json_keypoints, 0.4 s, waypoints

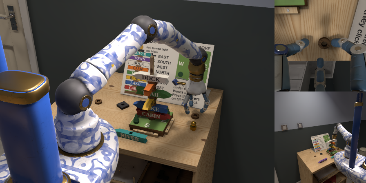R 583 -261 813, 0 0 -100, 86 -50 0, 56, tips 0 -36 147, 31 18 146, -31 18 147. Base. Camera -704 -517 1666, 80 32 -51, 37 -93 -2
{"arm": {"points": [583.5, -261.8, 933.3, 550.4, -242.4, 813.5, 615.7, -280.3, 813.2], "thumb": [0.0, -36.0, 146.5], "index": [30.8, 17.9, 146.4], "middle": [-30.8, 17.9, 146.5]}, "base": [0.0, 0.0, 0.000]}

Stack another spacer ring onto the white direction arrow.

{"arm": {"points": [582.7, -261.6, 898.5, 552.8, -244.1, 778.6, 612.2, -278.6, 778.4], "thumb": [0.0, -30.5, 146.5], "index": [26.3, 15.4, 146.4], "middle": [-26.3, 15.4, 146.5]}, "base": [0.0, -0.2, 0.000]}
